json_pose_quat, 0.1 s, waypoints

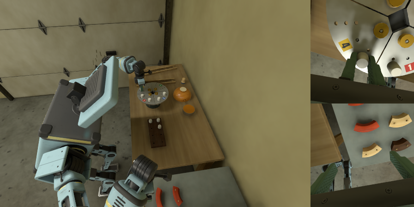R 420 -362 1025, 1 0 -100, 0 -100 0, 110. L 449 362 945, 1 0 -100, 13 -99 0, 23. Base. Camera 429 -549 1769, 10 66 -74, 99 -15 0
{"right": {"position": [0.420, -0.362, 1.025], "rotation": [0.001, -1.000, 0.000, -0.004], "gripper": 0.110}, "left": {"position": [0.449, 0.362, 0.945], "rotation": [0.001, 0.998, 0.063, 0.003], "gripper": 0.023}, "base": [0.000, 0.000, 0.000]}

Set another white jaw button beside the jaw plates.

{"right": {"rotation": [0.000, -1.000, 0.000, 0.000]}, "left": {"position": [0.449, 0.362, 0.935], "rotation": [0.001, 0.998, 0.061, 0.000], "gripper": 0.002}}
